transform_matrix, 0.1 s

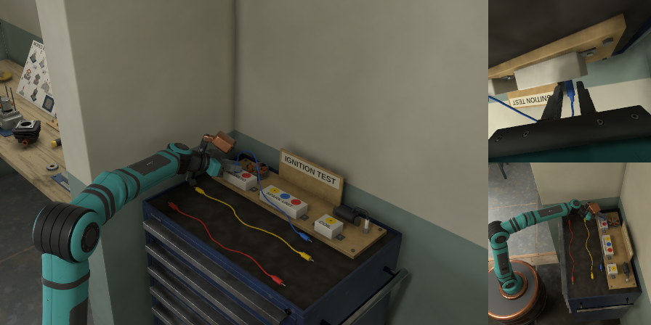R 894 213 67, 88 -29 -38, 31 95 0, 26. Camera -224 -867 991, 63 59 -50, 69 -73 1
matrix: -0.358 0.308 0.881 0.894 0.117 0.951 -0.286 0.213 -0.927 0.001 -0.376 0.067; gripper: 0.026

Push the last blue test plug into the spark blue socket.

matrix: -0.366 0.300 0.881 0.879 0.108 0.954 -0.280 0.219 -0.924 -0.008 -0.382 0.075
